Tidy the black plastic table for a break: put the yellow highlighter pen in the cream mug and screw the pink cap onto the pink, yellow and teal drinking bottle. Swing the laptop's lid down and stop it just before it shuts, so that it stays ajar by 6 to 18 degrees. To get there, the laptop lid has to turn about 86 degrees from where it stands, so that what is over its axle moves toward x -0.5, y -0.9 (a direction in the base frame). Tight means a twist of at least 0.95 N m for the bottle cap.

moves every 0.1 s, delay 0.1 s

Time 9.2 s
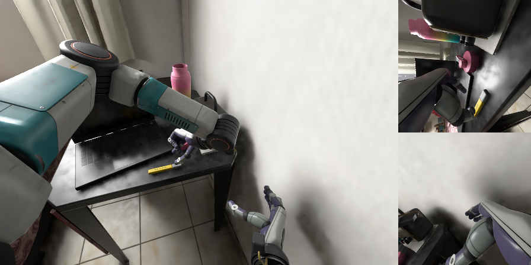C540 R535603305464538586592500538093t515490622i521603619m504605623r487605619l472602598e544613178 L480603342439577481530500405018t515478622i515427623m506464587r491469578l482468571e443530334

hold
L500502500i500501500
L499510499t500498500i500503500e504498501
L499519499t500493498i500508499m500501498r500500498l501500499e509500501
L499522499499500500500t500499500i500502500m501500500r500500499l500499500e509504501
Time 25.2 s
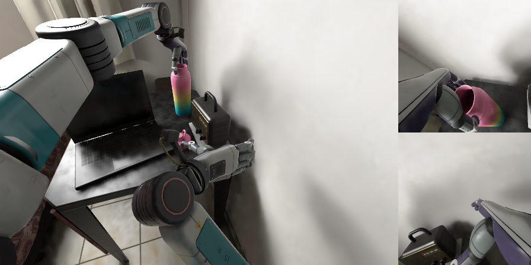C540 R512572327497538593600500504093t515463605i521631599m504632603r487632599l468624577e537607242 L479559432500600499460499408069t515495622i521409622m504413623r488411619l472403601e444520333

Lt500498500i500505500m500505500r500505500l500504502
Lt500498500i500504500m500505500r500505500l500504502
Lt500502500i500506500m500499500r500505500l500504502
Li500506500r500505500l500504501
Lt500498500i501500500m499500500r500504500l501505502
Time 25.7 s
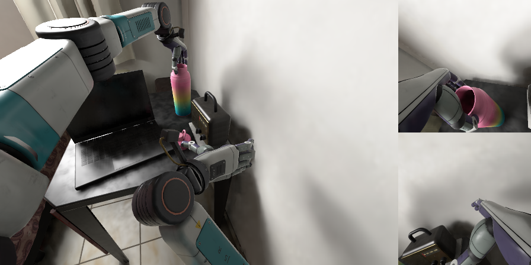C540 R512572327497538593600500504093t515463605i521631599m504632603r487632599l468624577e537607242 L479559432500600499460499408062t515494622i521419623m504417623r488420619l472410604e444519333

Lt500487499i500502500m500504500l501506502
Lt501477498i500508500m500507500l500508502
Lt501474496i499514499m500508499l500507502
L500496499t501477496i499516499m500509498
L499489498500499500500t501475496i499518499m500512498r500504500l500504501
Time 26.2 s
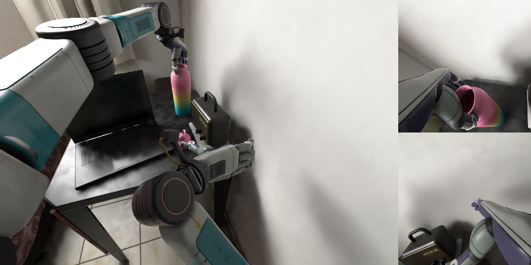C540 R512572327497538593600500504093t515463605i521631599m504632603r487632599l468624577e537607242 L479559432500600499460499408058t516490622i521418623m504416623r488422619l472420607e444519333

L497483495500496500500
L494480491500491500500t501475495
L493484491500491500500
L495490494500495500500
L498495497500498500500
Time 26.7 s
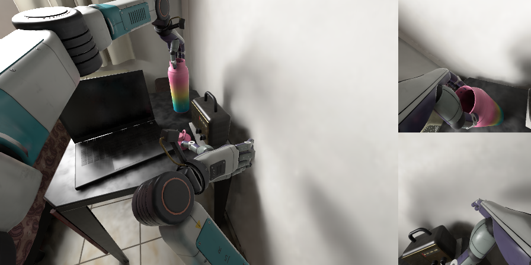C540 R512572327497537593600500504093t515463605i521631599m504632603r487632599l468624577e537607242 L476551429500600499470499405058t516491623i521419623m503418623r488424620l472423607e437515331

hold
hold
hold
Rt499501501i500497502m500498502r500498502l501499502e501500500 L496491483500493500500e476490492
Rt499505503i500494505m500494505r500495505l501496506 L492483465500487500500e457485484
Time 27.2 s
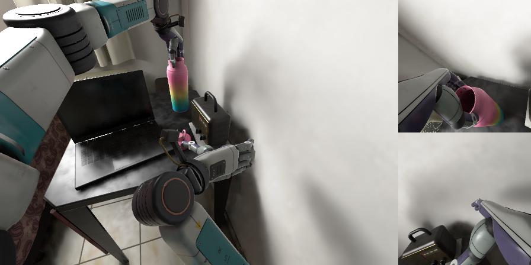C540 R512572327497538593600500504093t515463605i521631599m504632603r487632599l468624577e537607242 L476551427500600499473499404058t516491623i521419623m503418623r488424620l472423607e432513330

Rt500508506i500491508m500491508r500492508l502494508 L488479455500484500500t499474494m501510498r500503499e456485481
R500499499t500509508i500490509m500490509r500490509l503492509 L490480454500483500500
Rt500512508i500489509m500489509r500489509l502494507 L495482454499482500500
Rt500508507i500499501m500499500r500495504 L500484453499481500500
R500499499t500499500i500499501m500499501r500498502 L507489453499480500500
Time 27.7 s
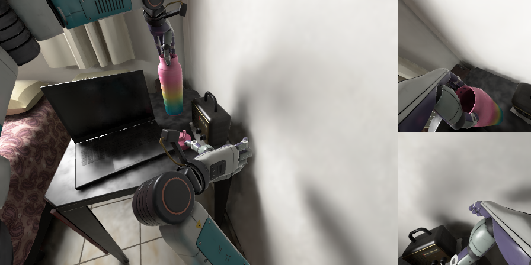C540 R512572327497538593600500503093t515475614i521617611m504619614r487619611l471615588e537607242 L472541404501600500504500400058t516490623i521418623m504417623r487424619l472423607e414508320

Rt500498499i500497502m500497502r500498501l500499501 L513493452499479501500
Rt500501499i500496503l500498502 L517495452499478501500e507486499
Ri500497502r500498501 L520496452499478501500
Rt500507503i500495502m500498501 L521497451499478501500
Rt500499500i500500499m500501500 L521498451499478500500e521483504
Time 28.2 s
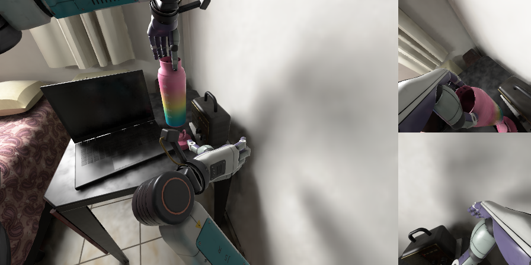C540 R512572327497538593600500503093t515478616i521615612m504616616r487617612l471613590e537607242 L479538380500600501540500408058t516490623i521418623m504417623r487424619l472423607e415503320

Rt501500500i500501500m500501500 L522498452499478500500e526474501
Rt500499499 L523499453499478501500e530464496
L525503458498479501500e536462494
Rm500499500 L527507464498479500500e540466494
L530512470499480499500e542479499
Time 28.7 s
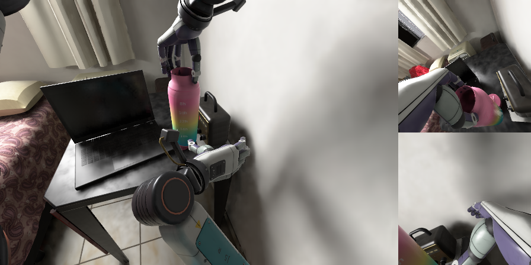C540 R512572327497537593600500503093t515479616i521615613m504617616r488617613l471612590e537607242 L493540354500600500576500434058t516490623i521418623m504417623r487424619l472423607e434485319

L534517476499482499500e545486500
L533519478498483498500e544489499
L530518477499484498500e539495500
L521514475499487499500t498475494r501502500e528498500
L512509473499490499500e520491493
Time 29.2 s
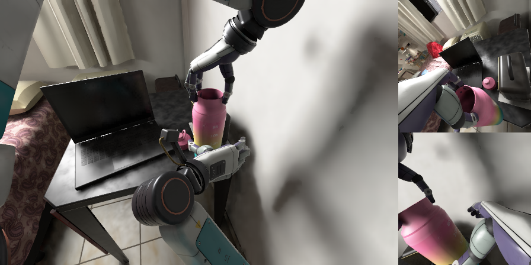C540 R512572327497537593600500503093t515479616i521615613m504616616r488617613l471612590e537607242 L510549340503600500593497463058t516490623i521418623m504417623r487424619l472423607e455481319

L505505471500492499500e513486489
L501503469500492500500e509490492
L500502476499494500500e505496496
R500500499 L500500488499497500500
L500500497
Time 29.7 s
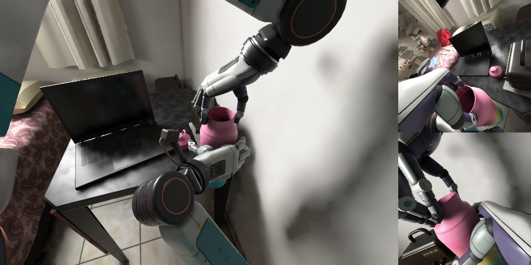C540 R512572327497537593600500504093t515479616i521615613m504616616r488617613l471612590e537607243 L512552327504600500597496476058t514490623i521418623m504417623r488423619l472423607e460476315

hold
R499499500
Lt501475494
Ri500497501
Rt500504502i500493504m500496503r500496503l500496503
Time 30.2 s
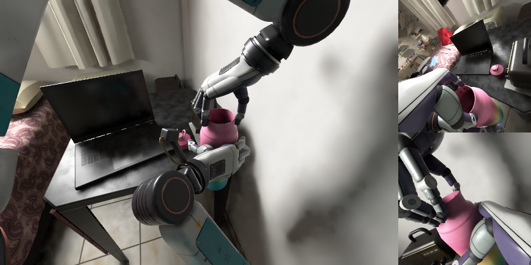C540 R511572327497538593600500504093t515479616i521615613m504616616r488617613l471612590e537607242 L512552326504600499597496477058t514490623i521418623m504417623r488423619l472423607e460476315

Rt500505502i500493504r500495503
Ri500495503m500495503r500495503l500495504
Ri500496502m500495503r500494503l500495504
Rt500501501i500500499m500495503l500495504
Rt500501501i500501499m500495502r500496503l500495503
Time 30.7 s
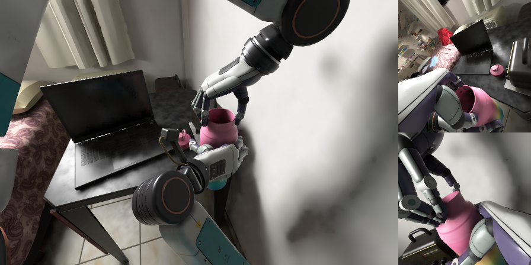C540 R512572327497538593600500504093t515484618i521608617m504610620r488611616l471607595e537607242 L512552326504600499597496477058t515490623i521418623m504417623r488423619l472423607e460476315

Rt500503502m500495502r500497502l501495503
Rt500504502i500502499m500495501r500495501
Rt500504502r500493501l500498501
Rt500504502m500495500r500495500l500499501
Rt500504501i500501499m500495500r500495500
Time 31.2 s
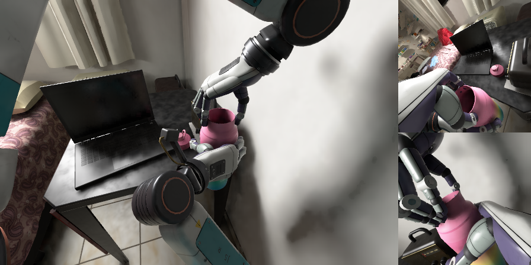C540 R511572327497538593600500504093t515488621i521609615m504603623r488603619l472600599e537607242 L512552326504600499597496477058t515490623i521418623m504417623r488423619l472423607e460476315

Rt500504501m500495500r500496500
Rt500504500i500502499m500495500r500495500l500499501
Rt500504500i500502499m500495500r499500500l500497502
Rt500504500i500502499m500499500r500501500 Lt502475494i498517498
Rt500505500m500501500l500496502
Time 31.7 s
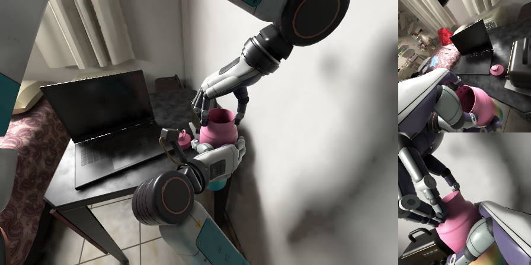C540 R512572327497538593600500504093t515495622i521612614m504596623r487598619l472597601e537607242 L512552326503600499597496477058t515490623i521418623m504417623r488423619l472423607e460476315

Rt500505500l500496502
Rt500505500i500501500l500496502
Rt500505500l500496502
Rt500501500m500499500r500502500l500503499 L500499500
Rt501517500i500492502m500494500r500501500l500506497 L501499499
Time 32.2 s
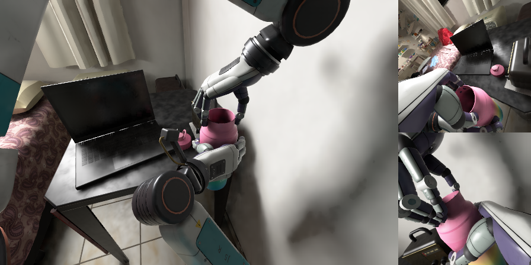C540 R512572327497538593600500504090t515500622i521613614m504598623r488599619l472593603e537607242 L512552326504600499597496477057t516490623i520418623m503417623r488424619l472423607e460476315

Rt502534497i499485504m500489500r500499500
Rt503542493i499481505m500486500r500495501l500503499 Lt499475494
Rt502539493m500484500l500499500 L499499500
Rt502539492m500481500r500491502l500498501
Ri500490503l500499500
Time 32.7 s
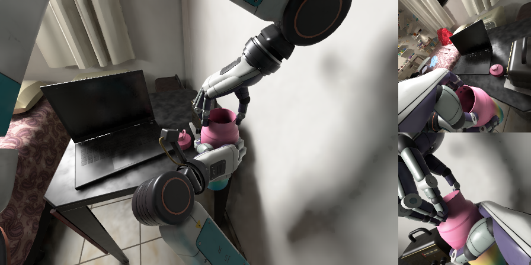C540 R512572327497538593600500504080t515505623i520602617m504598622r487600619l472598600e537607242 L512552326504600499597496476057t516490623i520418623m503417623r488424619l472423607e460476315

Rm500482500l500504498
Rt502540492r501494501
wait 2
Lt500483497i500511500m501507499r500502500
Ri501491502r500494501l500498501 Lt500496500i500503500m500502500r500501500
Lt500501500i500499500m500499500r500499500
Ll500499500
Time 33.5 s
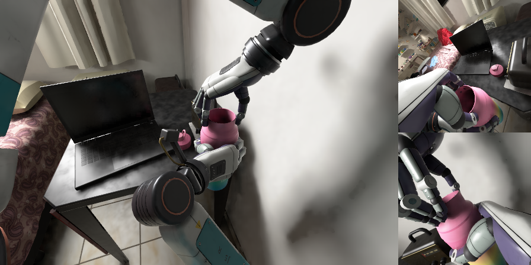C540 R512572327497537593600499504080t515504623i521602617m504597623r487599620l472600599e537607242 L512552326504600499597496476059t516491623i521417623m503416623r488423619l472423607e460476315

Ri500492502l500502499 Lt500500499i499499500m500499500r500498500l500498500
Li499499500m500499500
Lt500503500i500496500m500496500r500496500l500496499
Rt501541492r501493501l500499500 Lt499506499i500494500m500493500r500490500l500491498
Lt499509499i501492499m500490500r500485500l500487496
Lt499508499i501491498m500489500r500487500l501490497
Ri501492502r501495501l500502499 Lt500507500i501491498m501489500r500490500l500490496
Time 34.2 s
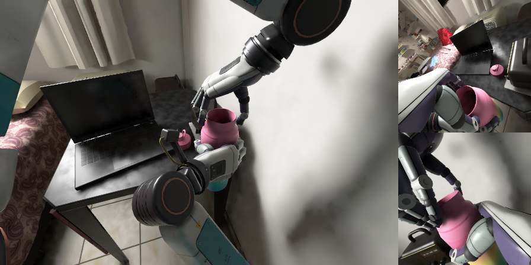C540 R512572327497538593600500503080t515504623i520602617m504597623r487599619l472600599e537607242 L512552326504600499597496476074t515498622i521410623m503409623r488413620l472414605e460476315

Lt500508500i500490497m501490500r500490500l500492496
Lt500507500i500492498r500492500l500492496
Ll499494497
hold
Rt500540492r501493501 Lr500498500
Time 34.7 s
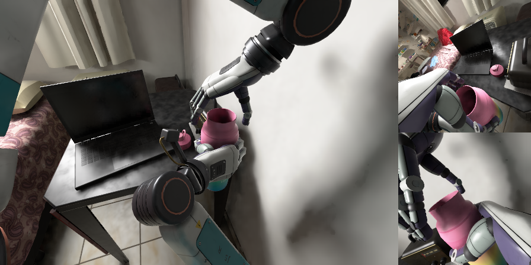C540 R512572327497538593600500503080t515504623i521602617m504597623r487599619l472602598e537607242 L512552326504600499597496476093t515509622i521397619m504395623r488398620l472400600e460476315

Lr500498500
L499499500r500498500
Rr501495501 L499497500
L500494499r500499500
L499488501500502499500
R500499499 L495477508499510497500
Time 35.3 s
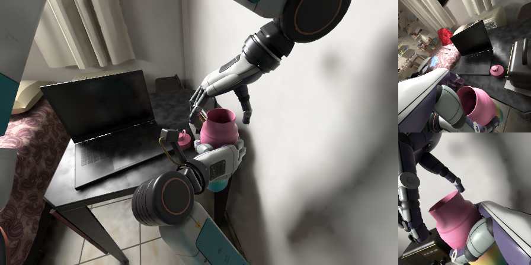C540 R512572327497538593600500504080t514504623i521602617m504597623r487599619l472602598e537607242 L512550326504600499597496476093t515510622i521397619m504395623r487394620l471399599e459475314

Ri501493502r501493501 L489472518497517494500
L481483533494518488500
L475498544492518486500
Rr500495501 L475512544493519488500e452527509
R500499499 L480523537496522493500
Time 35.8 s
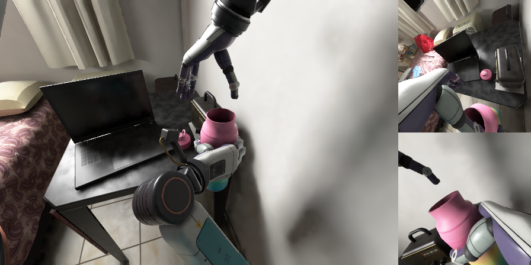C540 R512572327497538593600500504081t514504623i521602617m504597623r487599619l472602598e537607242 L505542339518598488585478452093t515510622i521397619m504395623r487394620l471399599e439480317

L484534530499525497500
L485542526501526499500
L486545524502527500500e478534508
L487546523503527500500e480535507
L486546524503527500500
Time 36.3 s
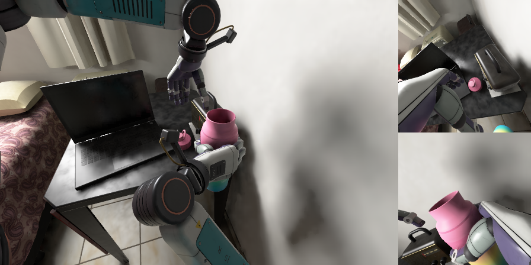C540 R512572327497538593600500504081t514504623i521602617m504597623r487599619l472602598e537607242 L494564357514596475549472417093t515510622i521396619m504395623r487394620l471399599e421501322

L486545523503526500500e481532502
Rt502540492i500493502r501494501 L485545520507523501500e480534500
L484545518512520501500e482532498
L484543515517517501500e479531495
Re499500501 L485538510517513501500e482527493
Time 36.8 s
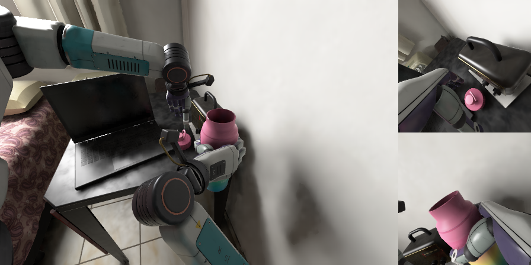C540 R512572327497538593600500504081t514504623i521603617m504597623r487599619l472602598e537607242 L486586369503598482512482402093t515510622i521396619m504395623r487394620l471399599e413514321

L491524505511507501500
L497510501505503500500
hold
hold
hold
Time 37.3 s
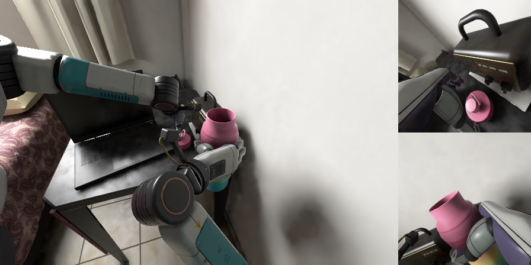C540 R512572327497537593600500504081t515504623i521603617m504597623r487599619l472602598e537607242 L481597372500600499499499400093t515510622i521396619m504395623r487394620l471399599e408522319

L501512499501500500500t500499500i500501500r500501500e500511501
R500499499 L501524499t500498500r500503500l501501501e502517503
L500528499501500500500t500493501i500503501m500502500e505513504
R501499500 L501525500t500498500i500500501m500501500r500500499
L501521500t500497500r500501500
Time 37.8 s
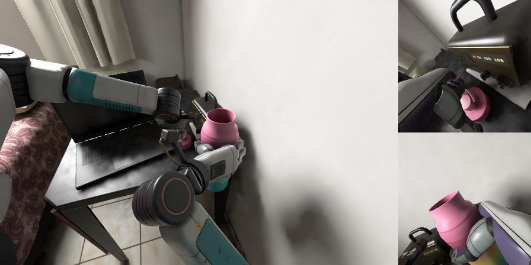C540 R512572327497538593600500503081t515504623i521603617m504597623r487599619l472602598e537607242 L482607372500600500499500400093t515506622i521398620m504396623r488397620l472400599e409528321

R500499499 L501516500t500493501i500503501m500502500
L501510500t500501500i500501501r500501500
L500504499
Ri500494501m501482500r501493502
L499500499
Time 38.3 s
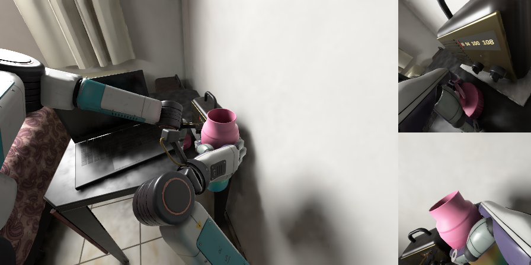C540 R512572327497538593600500503081t515504623i521603617m504597623r487599619l472602598e537607242 L482613372500600500499500400092t515505622i521399620m504398623r488398619l472400599e411530322

hold
Rr501490502
Lt500499500i500502501m500501500r500502500l500501501
Lt500496500i500504501m500504500r500506500l500503502
L500499500i500505501m500504500
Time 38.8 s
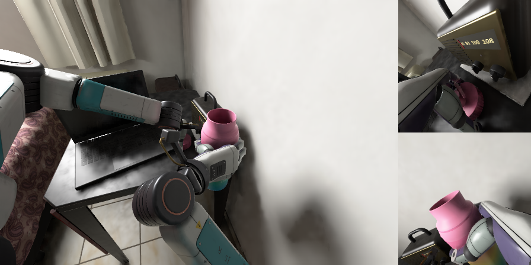C540 R512572327497538593600500504080t515505623i520603617m504598623r487599620l472602598e537607242 L482613372500600500499500400092t515506622i521400620m504399623r488399619l472401600e411530322

Lt500496500m500504500r500505500l500503502
L500499500500501500500t500496500i500501500m500504500r500505500l500504502
Lt500496500i500502501m500504500r500505500
Rt500539492r501491502 Lt500496500i500505502m500504500r500505500l500504502
Lt500496500i500508502m500505500r500505500l500504502
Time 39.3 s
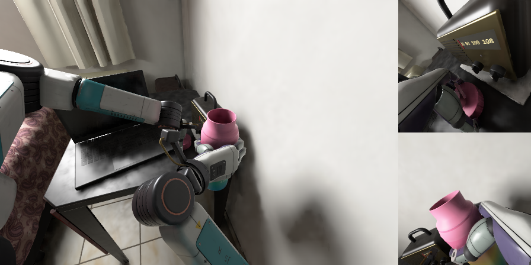C540 R512572327497538593600500504080t515505623i520603617m504597623r487599620l472602598e537607242 L482613372500600500498500400080t515500622i521405621m504405623r488408619l472406602e411530322

Lt500496500i500498500m500505500r500505500l500504502
Lt500501500m500505500r500505500l500504501
Lm500505500r500505500l500504501
Lt500499500i500501500m499500500r499500500l500501500
Rt499539492i501495502m501481500r501492502 Lt500491500i500505501m499500500r500498500
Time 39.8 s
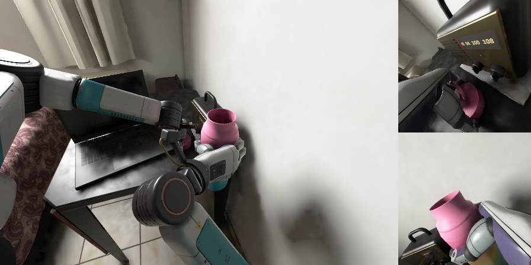C540 R512572327497538593600500504080t515505623i520603617m504598623r487599620l472602598e537607242 L482613372500600500498500400077t515500622i521404621m504411623r488415619l472412605e411530322

Lt500484500i500508502m500501500
L500497499t500484500i500508502m501505500
L500482499
L500465499500499500500t501484499i499510501m500508499r500502500l500502501
L502457494500496500500m500507499e495483496
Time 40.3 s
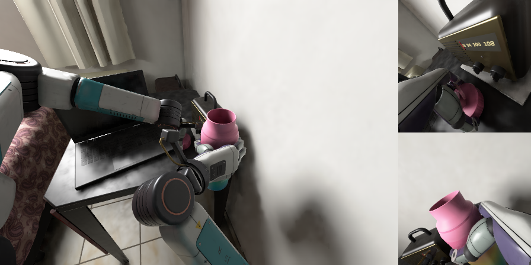C540 R512572327497538593600500504081t515505623i521603617m504598623r488600620l472602598e537607242 L482610372500600500498500400073t515497622i522407622m504410623r488413619l472412604e410529321

L504456489500492501500i499508501
R500499500 L505454485499489501500
L506453482499487501500
L506453480499486501500
L507453480499485501500e514477504
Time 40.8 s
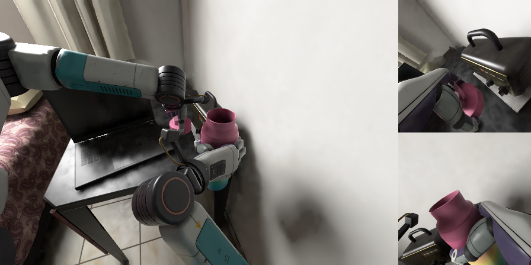C540 R512572327497537593600500504081t515505623i521603617m504598623r488600620l472602598e537607242 L484586366500600500514500401072t515496622i521408622m504410623r488415619l472414605e409520320

L507453480498485502500e517474505
L507453480498485502500e517474504
L509455479499485501500
L511457478499485501500
L516460476499484501500e529465501
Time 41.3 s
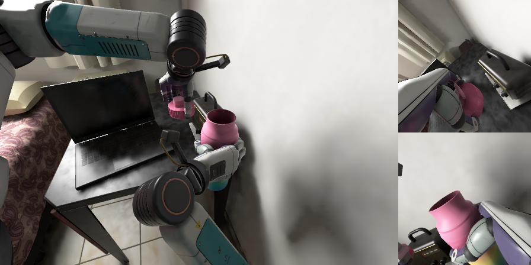C540 R512573327497538593600500504081t515505623i521603617m504598623r488600620l472602598e537607242 L488559354499600498544499410072t515496622i521408622m504410623r488415619l472414605e419506322

L522464472499482500500e536451495
L527468470500480499500e541446489
R500499500 L528473469500480499500e544447483
L528481466501479500500e547451479
R500499499 L528488463502478500500e548465483
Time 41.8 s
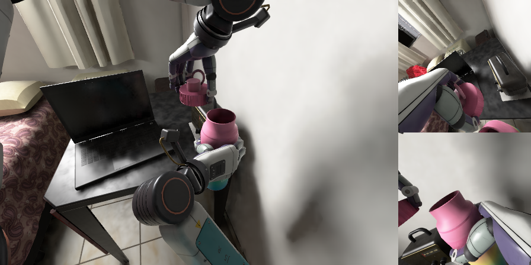C540 R512572327497537593600500504081t515505623i521603617m504598623r488600620l472602598e537607242 L501542339501600498572498431072t515496622i521408622m504410623r488415619l472414605e441479316

L525498466502480501500e543478487
L520505472501484501500e537482486
Ri501495501m500481500 L512506483500491500500e523489490
L504503494t499485499e508496496
Le501501500
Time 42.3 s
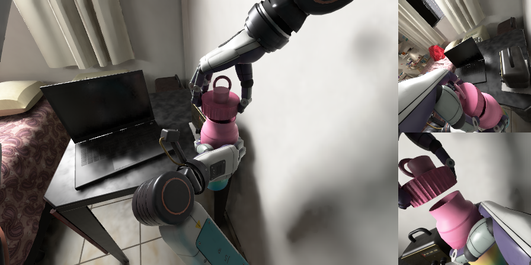C540 R512572327497537593600500504081t515505623i521603617m504598623r488600620l472602598e537607242 L512542325500600501589501454072t515496622i521408622m504410623r488415619l472414605e457470310

L500501500
hold
hold
L501503502498500500500
L503506505497500500500t500487499i500507501
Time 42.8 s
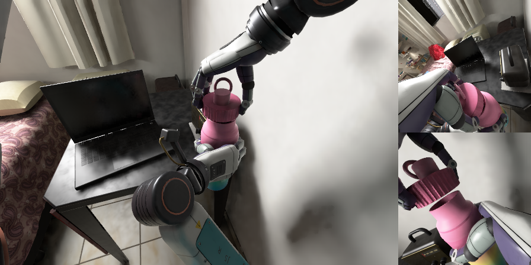C540 R512572327497537593600500504081t515505623i521603617m504598623r488600620l472602598e537607242 L512542325500600500589500453072t514496622i521408622m504410623r488415619l472414605e457471311

L502508504t500488499i500506501m501506500
L501508501t500489500
L500510499t500490500
L500512499i499506501
L500512499i499505501
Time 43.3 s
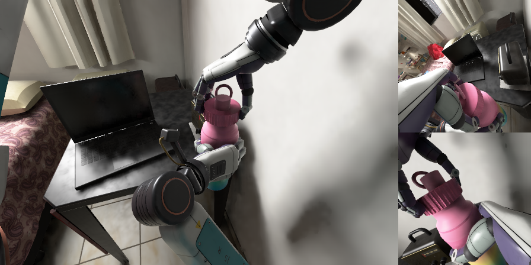C540 R512572327497537593600500504081t515505623i521603617m504598623r488600620l472602598e537607242 L513547326500600498589499454073t514496622i522407622m505410623r488415619l472414605e459473313

L500511499m500505500
L500507499
Lt501490500
hold
hold
L500501500500508500500t501480499i499511502m500508500
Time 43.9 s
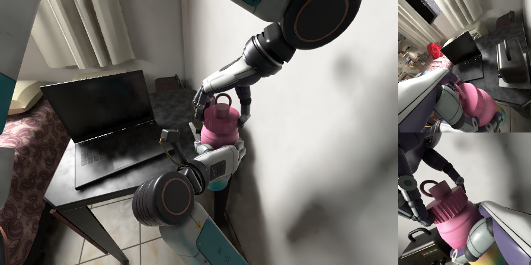C540 R512572327497537593600500504081t514505623i521603617m504598623r487600620l472602598e537607242 L513551326500600498589499453073t514497622i521407622m504410623r488415619l472414605e460475314

Rt502539492m500480500 L500501499500518500500t503466495i499519502m500512499
L500500499500525500500t503457490i499523501m501514498
L500501499500530500500e483499500
L500501499500532500500t502456489i499523501m501515498r500502500l500501500
L500501499500533499500
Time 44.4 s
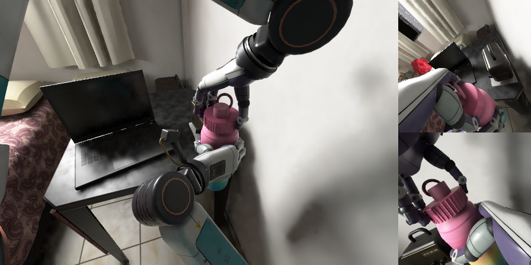C540 R512573327497537593600500503081t514505623i521603617m503598623r487600620l472602598e537607242 L513551326500600498563498422071t516495622i521408622m504411623r488415619l472414605e452475314

L500501499500533499500
L500501499500532500500e471508502
L500501499501532500500t501458489i500525501
L499501499501533499500r500506500
L499501500500533499500e465516501
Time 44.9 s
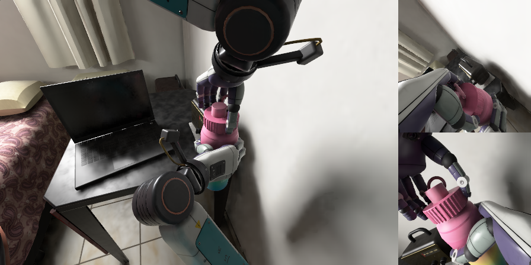C540 R512572327497537593600500503081t514505623i521603617m503598623r487600620l472602598e537607242 L513551325499600497507497400071t516495623i521408622m504411623r488416619l472415605e435480316

L499501500500533499500
L500501499501533499500t500457489m501516498r500502500
L499501499501533499500
L499501499501533499500e470523498
L499501499501532499500
